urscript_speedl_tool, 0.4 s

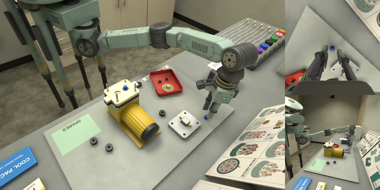R 269 516 394, -1 100 0, -17 0 -98, 28. Base. Camera 574, 1 74 67, 100 -2 0

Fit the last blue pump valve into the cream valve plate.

speedl(in_tool([-0.001, 0.001, 0.026, 0.00, 0.00, 0.00]), a=5)
rq_move(196)
set_base([0.000, 0.000, 0.000])
